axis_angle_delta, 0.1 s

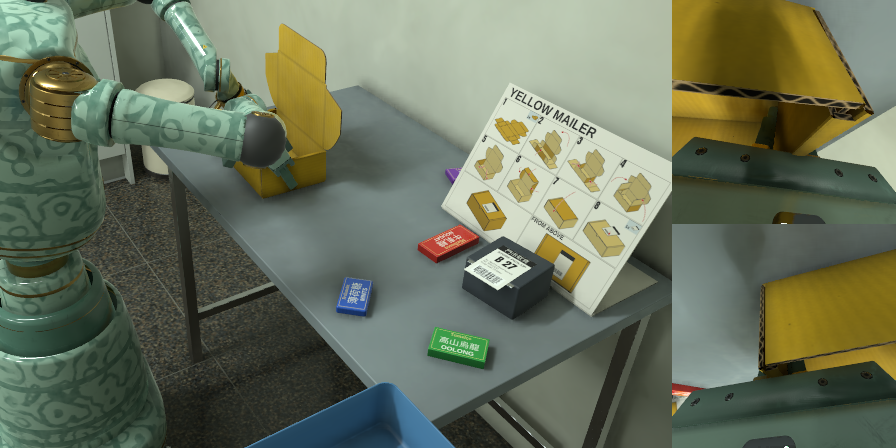R 542 -110 26, 47 3 -88, -5 100 0, 9. L 563 140 26, 48 14 -87, -4 99 13, 20. Base. Camera -31 -1387 864, 40 73 -56, 89 -46 3

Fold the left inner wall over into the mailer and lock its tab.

right position: 0.3 -0.2 0.0; rotation: -0.04 -0.99 0.12 2.0; gripper: 0.0
left position: 0.0 0.2 -1.6; rotation: 0.42 -0.87 0.27 0.8; gripper: 2.0
base: 0.0 0.0 0.0
